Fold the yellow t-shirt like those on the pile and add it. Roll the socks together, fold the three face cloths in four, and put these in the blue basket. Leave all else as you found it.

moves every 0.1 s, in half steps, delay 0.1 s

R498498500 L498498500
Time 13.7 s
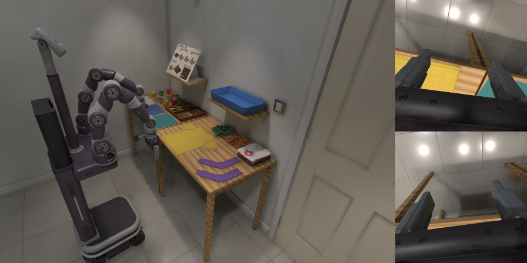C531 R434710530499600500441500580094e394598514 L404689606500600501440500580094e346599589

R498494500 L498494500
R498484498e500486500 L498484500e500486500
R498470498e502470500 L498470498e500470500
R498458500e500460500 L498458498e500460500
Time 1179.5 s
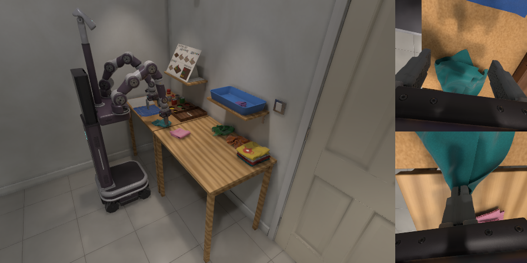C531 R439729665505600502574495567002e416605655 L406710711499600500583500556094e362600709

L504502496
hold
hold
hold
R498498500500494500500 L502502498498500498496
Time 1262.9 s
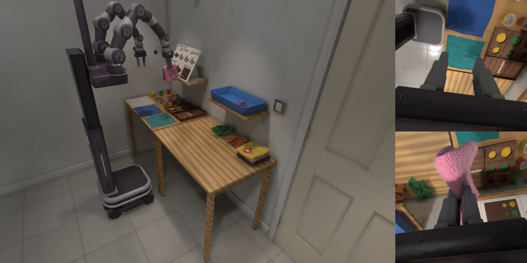C531 R451614689513599508446501584011e406514644 L382624744502600497584500554041e350512715

B500436501
B500433501
B500431500
B500429500
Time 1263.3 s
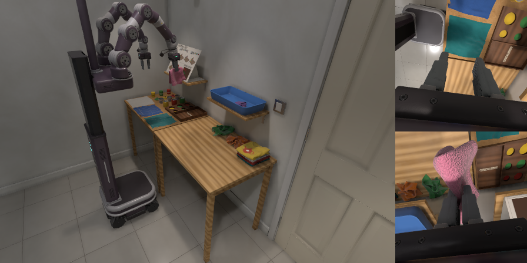C531 R465614666513599508446501584011e421514621 L396625721502600497584500554041e365513692

B500430501
B500431501
B500433500
B500435500
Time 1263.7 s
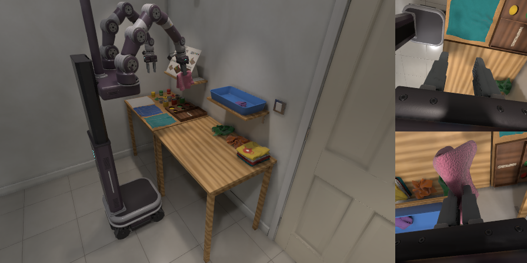C531 R482615640513599508445501584011e438514596 L413624694502600497584500554041e382513666

B500439501
B500443501
B500449500
B500455500
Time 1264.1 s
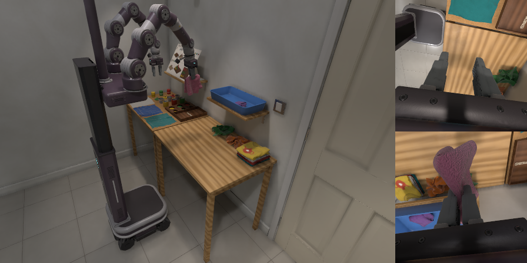C531 R497615618513599508445501584011e452514573 L428624672502600497584500554041e396513643

B500462500
B500469501
B500477501
B500485500
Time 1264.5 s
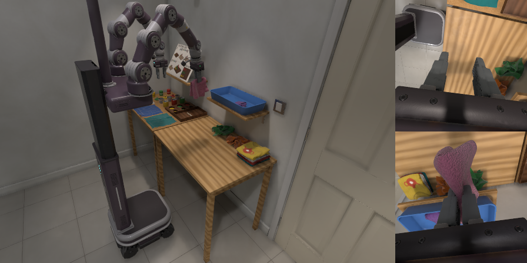C531 R506615603513599508445500584011e461514558 L437624657501600497584500554041e405513629

B500493500
B505498500
B515500500
B526499500
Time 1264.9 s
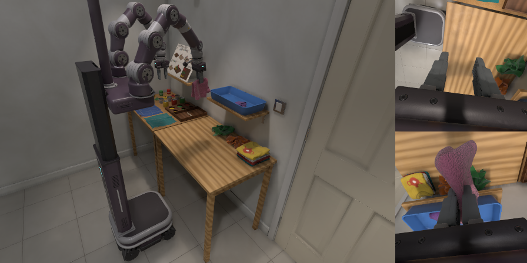C531 R508614600513599508445501584011e464514555 L439624654502600497584500555041e408513626

B537498500
B545498500
B551498500
B554497499
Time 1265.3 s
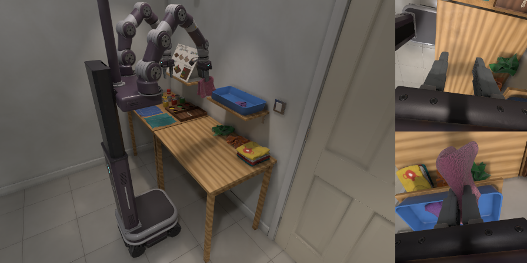C531 R521614608514599508445501584011e478515563 L452624662502600497584500555041e421513634

B554497499
B550498500
B543498500
B534498500
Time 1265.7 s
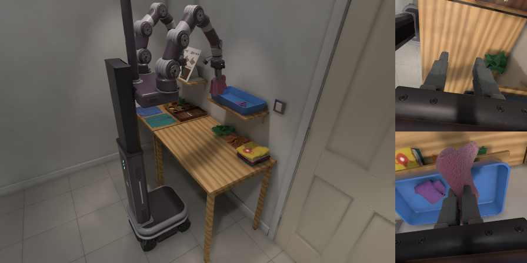C531 R542615620513599508445501584011e497514574 L473625674501600497584501554041e441513645

B524499500
B512500500
hold
hold
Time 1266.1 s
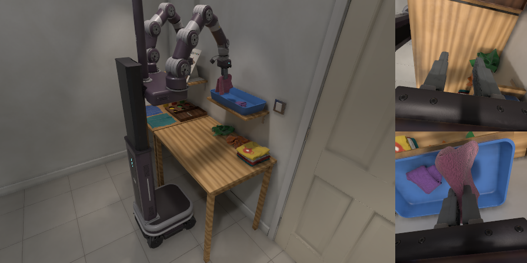C531 R552615626513599508445501584011e506514580 L483625680501600497584501554041e450512650

hold
hold
hold
hold
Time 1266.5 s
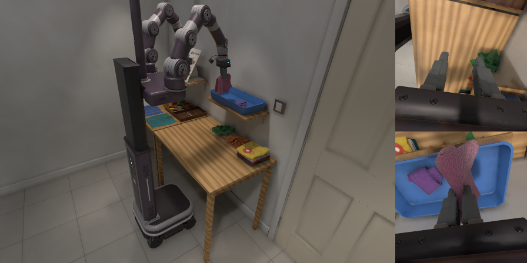C531 R550614625514599508445501584011e506514580 L481624679502600497584500554041e451513650

hold
hold
R495496507
R496498522
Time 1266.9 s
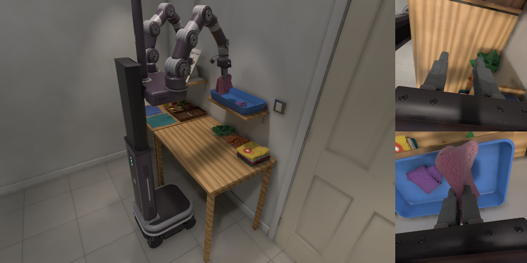C531 R551615625513599508445501584011e506514580 L482625679502600497584500554041e451512650

R498500540502502500500
R497502555
R498502559504502498500
R500502556
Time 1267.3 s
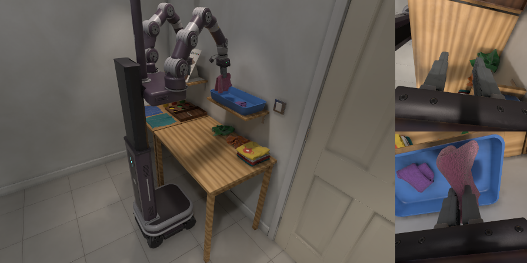C531 R551615634513599508446501584011e507518585 L482624679502600497584500554041e451513650

R501506552 L498498496
R503516548
R505530546502502500500
R508542541
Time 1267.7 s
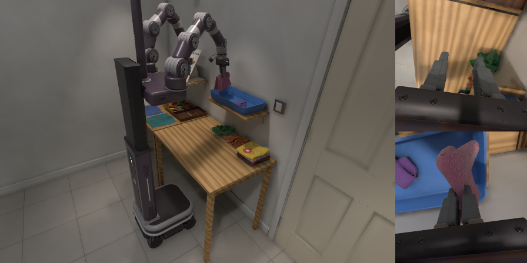C531 R551617646514599509446501584011e508524592 L482625679502600497584500554041e451513650

R507550525
R505552508504500502500
R507554493504500504500
R510554481505500506500
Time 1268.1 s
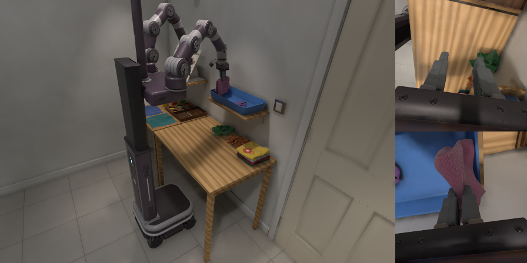C531 R553628653514599509446499584011e511533598 L482625680502600497584500554041e451513650

R515550472505500506500
R519546468503502506500
R521544464503502506500
R521542464503500506500
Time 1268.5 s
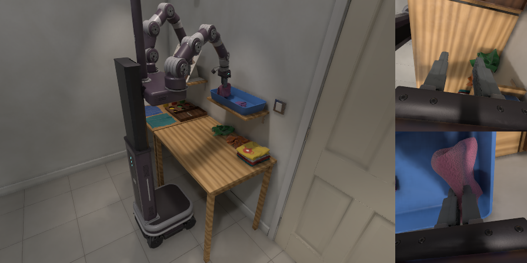C531 R556639648509599511446495584011e517539598 L482625679502600497584500554041e451513650

R520540462505500508500
R520540462507500507500
R520538462505500506500
R521536466505500506500
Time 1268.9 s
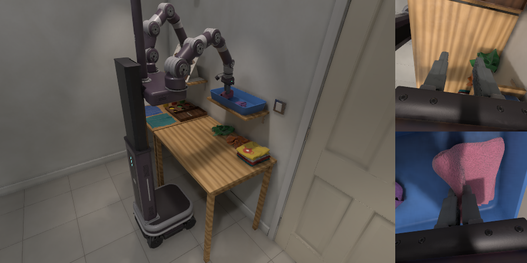C531 R561649640504599514446490583011e523544595 L482625679502600497584500554041e451513650

R517528472505498506500
R510516481502500504500
R503508490
hold
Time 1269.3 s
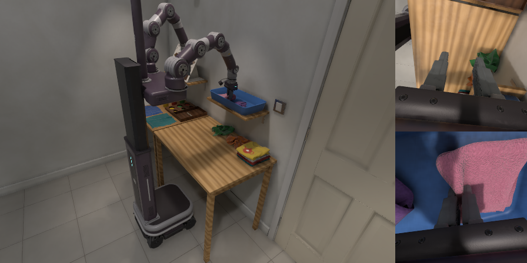C531 R565655635500599516446486583011e528548593 L482625679502600497584500554041e451513650

hold
hold
R501498494498500500510
R503496492496500498517
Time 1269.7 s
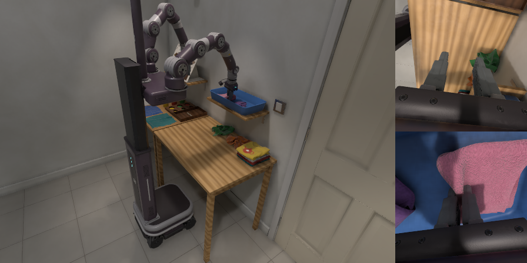C531 R565655634500599516446486583011e528548592 L482625679502600497584500554041e451513650

R505496491496500496500
R505496489494500497510
R505496487494500497500
R503496490496502496505
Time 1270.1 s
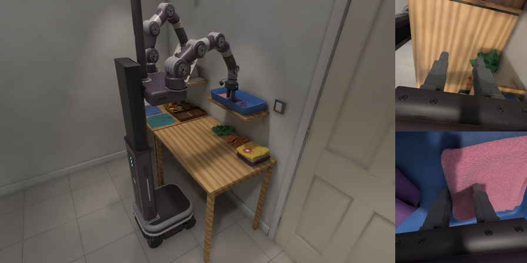C531 R566655633502599513446490583038e528548593 L482625679502600497584500554041e451513650

R503494490496502496500
R503494492
R501490494496500498500
R501484494496500496500
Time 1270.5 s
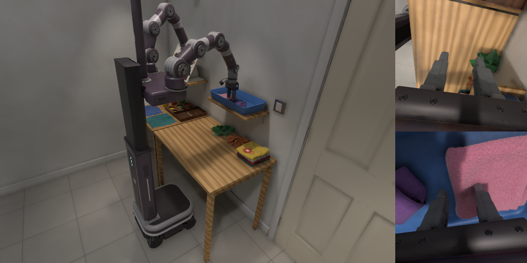C531 R567654631504599510446494584043e528548592 L482625679502600497584500554041e451513650

R501476492496500496500
R499468490496500498500
R497454492498500496500
R497446492497500494500
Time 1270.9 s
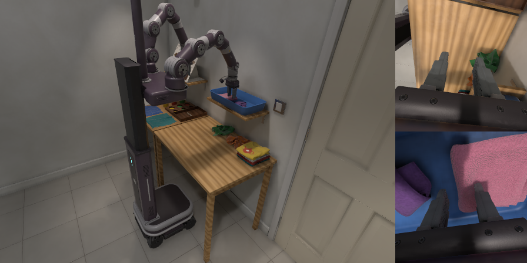C531 R567650630506600506446498584043e527544592 L482625679502600497584500554041e451513650

R493450495
R487456495
R477446492
R468430485
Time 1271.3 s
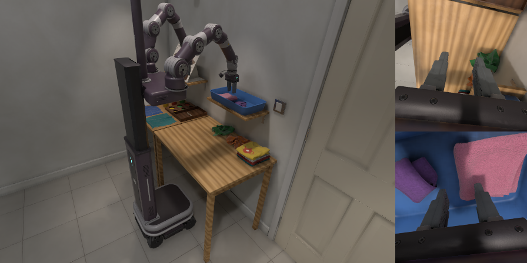C531 R566639629508599505446500584043e523536590 L482625679502600497584500554041e451513650

R461428470
R458436460498500502500
R466454461498500504500
R477472470
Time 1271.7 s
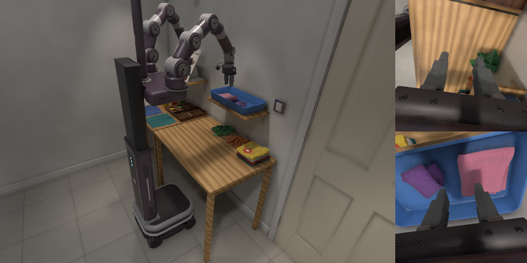C531 R559625624509599505446500584043e515523583 L482625679502600497584500554041e451513650

R488488483
hold
hold
hold
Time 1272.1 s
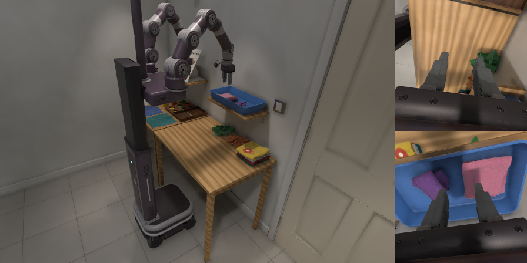C531 R556621620507600505446500584043e513519580 L482625679502600497584500554041e451513651

hold
B495496500
B486488500
B476480500
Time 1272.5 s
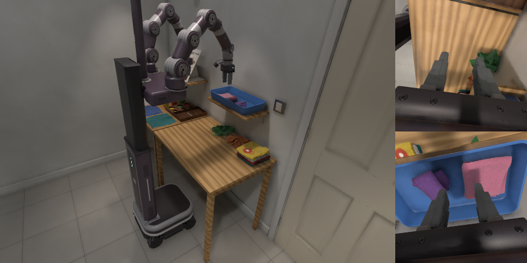C531 R555621620507600505446500584043e513519580 L482625679502600497584500554041e450513649

B467473499
B460466499
B455462499
B452460499
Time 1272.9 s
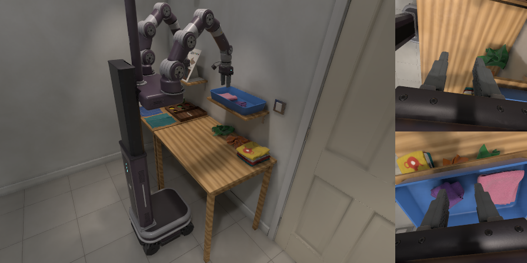C531 R550621602507600505446500584043e507518562 L476624662502600497584500554041e445512632

B452460500
B454461500
B458464499
B464469499
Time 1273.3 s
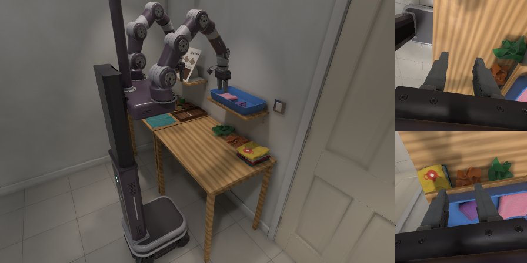C531 R542621576507600505446500584043e499519537 L469624635502600497584500554041e437513607

B472476500
R500500504 B480484500
B490492500
hold
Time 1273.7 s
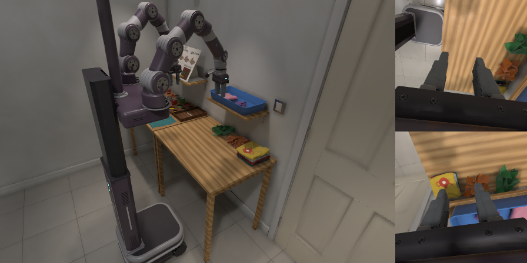C531 R537621558507600505446499584043e495519521 L464624618502600498584500554041e433513591

hold
hold
hold
hold
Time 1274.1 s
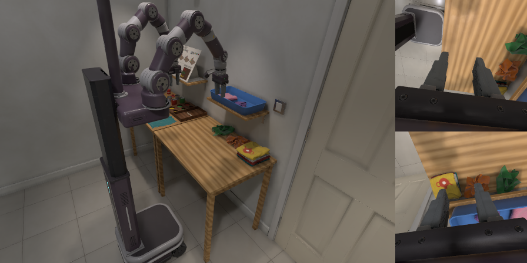C531 R538622560507600505446500584043e494519520 L464625620502600497584500554041e432513590

hold
hold
hold
hold
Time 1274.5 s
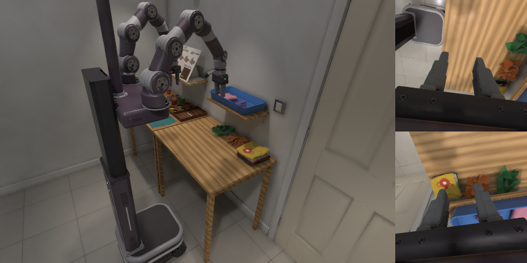C531 R537621559507600505446500584043e494519520 L463624618502600497584500554041e432513590

hold
R498500496 L498500496
R497506494e500508500 L497506494e500508500
R498514496e500518500 L498514496e500518500
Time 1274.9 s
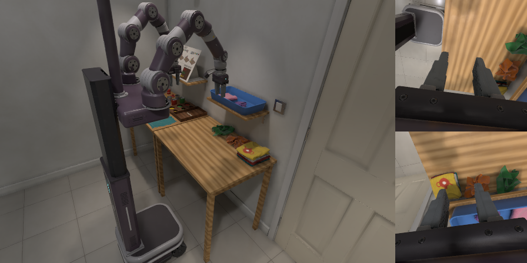C531 R537622559507600505446500584043e494519520 L464625619502600497584500554041e432513590

R498520498e500526500 L498520498e500524500
R498528500e500532500 L500528500e500530500
R500534500e500538500 L500536500e500538500
R500540498e502542500 L498540498e500542500
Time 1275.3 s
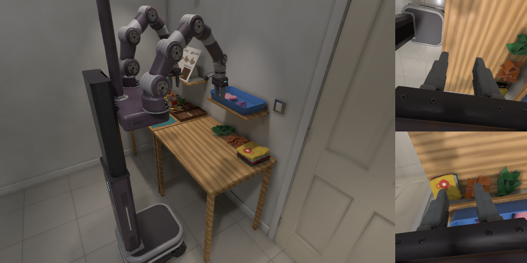C531 R537627559507600505446500584043e494524520 L464630619502600497584500554041e432518590

R498548496e504546502 L498546496e502544504
R498550496e504546504 L498550496e507546505
R498546498e504546504 L498548498e505546506
R500540498e502542502 L498540498e502542502
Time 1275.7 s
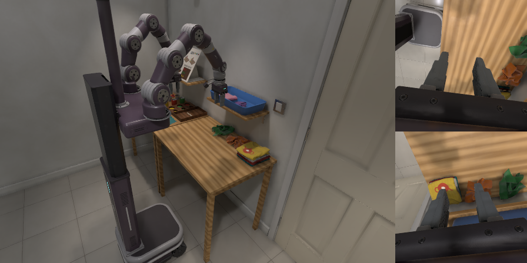C531 R537637559507600505446500584043e495534520 L464640619502600497584500554041e433528591

R498538498e500540500 L498536498e500540500
R498538498e500542500 L498538498e500542500
R498540498e500544500 L500540498e502544500
R500540498e502544500 L500540498e502544500
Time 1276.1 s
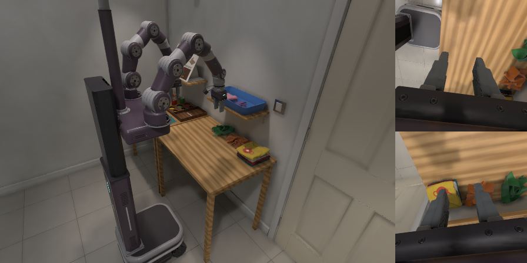C531 R537646559507600505446500584043e495543520 L464650619502600497584500554041e433537591

R500538498e500542500 L498538498e500542500
R500538498e500542500 L498540498e500542500
R498542498e502544502 L498544496e502544502
R498542498e502544502 L500542496e502542502
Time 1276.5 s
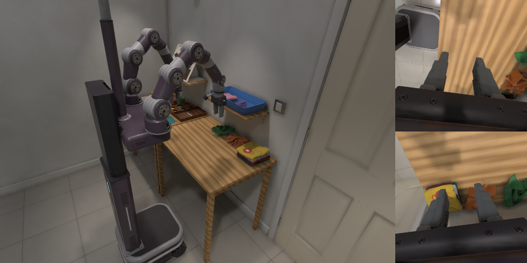C531 R537655559507600505446500584043e495552520 L464659619502600497584500554041e433546591

R498538498e500540500 L500536498e500540500
R498536498e500540500 L498536498e500540500
R498536498e500540500 L498536498e500540500
R500540498e502542500 L498540498e502542502
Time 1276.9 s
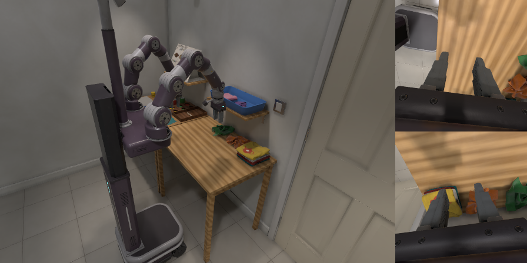C531 R537665559507600505446500584043e495561520 L464668619502600497584500554041e433555591

R500540496e502542500 L500540498e502542502
R500538498e500540500 L500538498e500540500
R498536498e500540500 L500536498e500540498
R498540498e500542500 L498538498e500542500
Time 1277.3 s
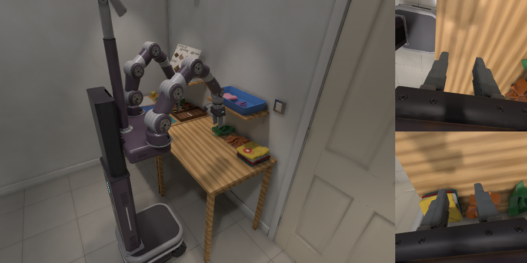C531 R537673559507600505446500584043e495570520 L464677619502600497584500554041e433564591

R498540498e502544500 L498540498e502542502
R500542498e502544502 L498542498e502544502
R500536498e500540500 L500538498e500540500
R498536498e500540500 L500536498e500540500
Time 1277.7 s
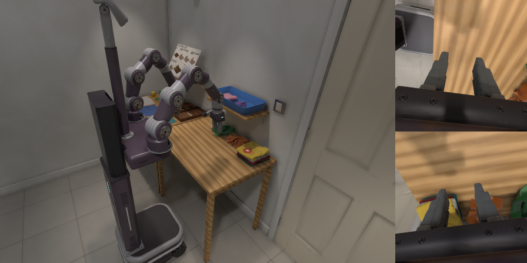C531 R537683559507600505446500584043e495579520 L464686619502600497584500554041e433573591

R498540498e500542502 L498540498e500542500
R498540498e502542500 L498538498e500542500
R500538498e500540500 L498536498e500540500
R500538498e502542500 L500540498e502540502
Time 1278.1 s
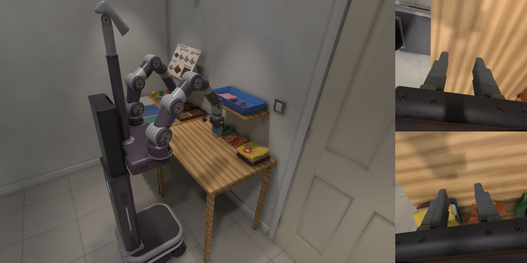C531 R537691559507600505446500584043e495588520 L464695619502600497584500554041e433582591

R500540498e502542500 L500540498e502542502
R498538498e500542500 L498538498e500542500
R498538498e500542500 L498538498e500542500
R498534498e500540500 L498534498e498540498
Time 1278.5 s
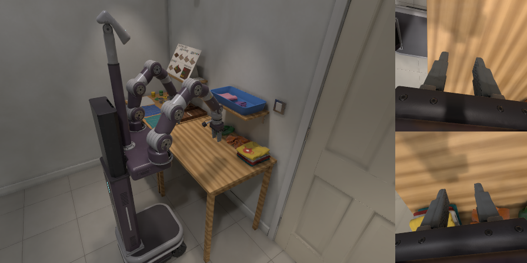C531 R537700559507600505446500584043e495597520 L464703619502600497584500554041e433591591

R500528498e498536498 L500526498e496536496
R500520498e498528498 L500520498e498526498
R500512498e500516500 L500512498e500516500
L500506500
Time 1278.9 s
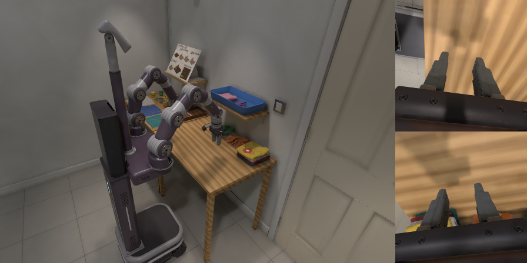C531 R537707559507600505446500584043e494605520 L464710618502600497584500554041e432598590

hold
L498500498
R498500498
R498500498
hold
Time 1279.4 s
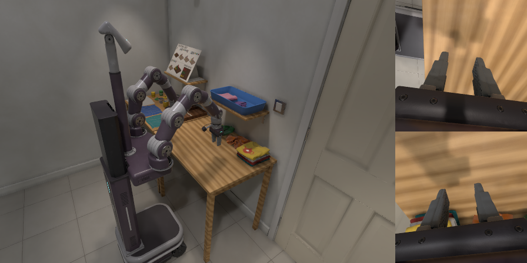C531 R537707559507600505446500584043e494605520 L464711619502600497584500554041e432599590

R500500500500496498500 L506498497500500498500
R504500502500490498497 L518498494502500496497
R509500505499480494500 L533500491501500494500
R515500509499474492500 L549502487501500492500
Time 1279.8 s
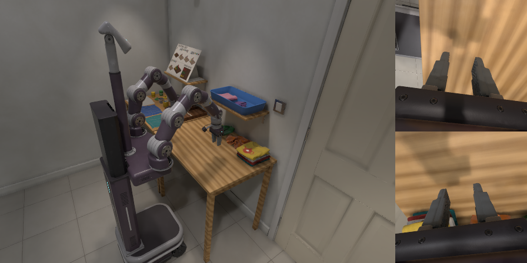C531 R538708560508600505442501581040e495605520 L466711618504600498584498554038e433599590

R517502510499470492500 L559502486503500490500
R519502510499468490496 L561502486503502488497
R519504512499468490500 L561500488503502486500
R520504514499468490500 L561502490503500488500
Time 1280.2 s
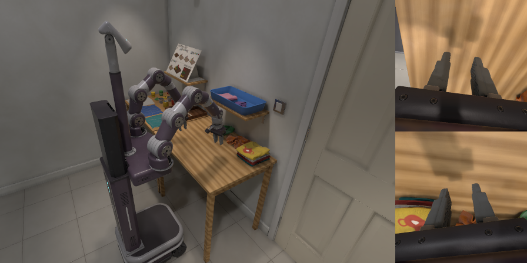C531 R542708562513599507425506566036e495607521 L479711615511599499584491553035e437601589

R522506516499468490500 L566502493503500488500
R524506518499468490496 L566504493503502488496
R524506516499468490500 L566504495503500488500
R524506518499468490500 L568504497503500486500
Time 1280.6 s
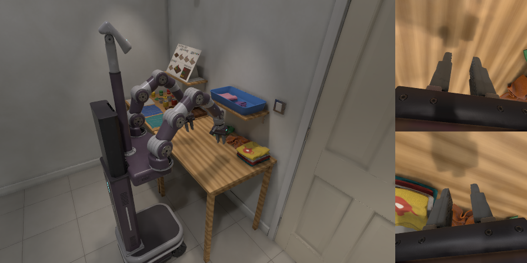C531 R547710566518598509411512545032e497609523 L493712614519598501584483552031e443604588

R524508518499468490500 L568502497501502486500
R526508520499468490496 L568504499503500488496
R528508519499468488500 L570504501503500488500
R528508519499470488500 L570504501503502486500
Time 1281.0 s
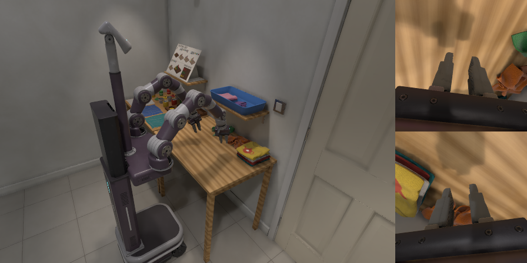C531 R553712570522597513404519522028e500613525 L509714614527596503582475552027e450608588

R528508521497470486500 L573504503502502484500
R528508523496470484496 L573504505502502482497
R531512527496472482500 L575506507502504482500
R535514527496472482500 L577508508502504482500
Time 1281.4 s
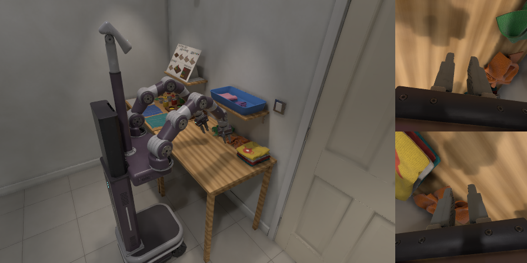C531 R560714576528595516404529499024e502618527 L525715615538593503580466550024e456615589

R535514529498472482500 L579510510502504480500
R535514531498472482497 L580510512502504480497
R537516532496472482500 L580510514504502481500
R537518532496472482500 L582508516504502481500
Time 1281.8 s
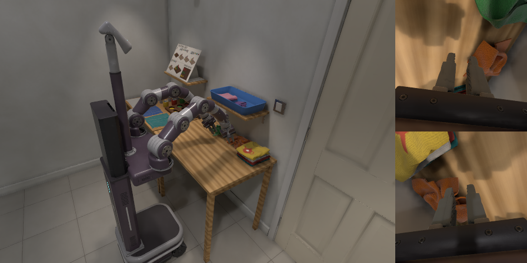C531 R568718582536591521411540477021e505625531 L542718617549587503576455547021e463624591

R540520534496472482500 L584510518502504482500
R540518534496472482500 L584512518502504480497
R531514527499478486500 L568510515502502484500
R520508518499484490497 L545504512503502488500
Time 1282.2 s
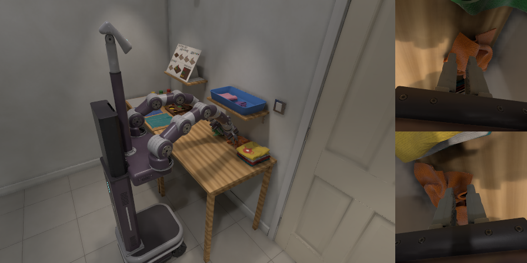C531 R577723590542587526424549458021e509635534 L560721621559581503571446545018e470639593

R509502509499492494497 L523498506
L506496501
hold
hold
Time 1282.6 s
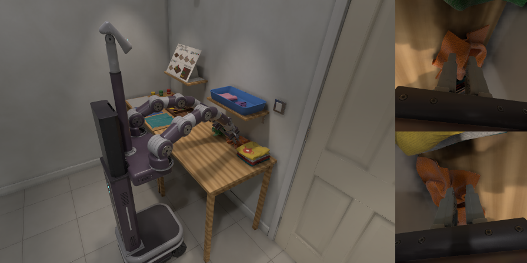C531 R579724592543586527428551454018e510639535 L564721622562578503570443544018e472645594

hold
hold
R502502502 L504502500
R507506505502500498500 L510506501
R513514507 L518514502500500498500
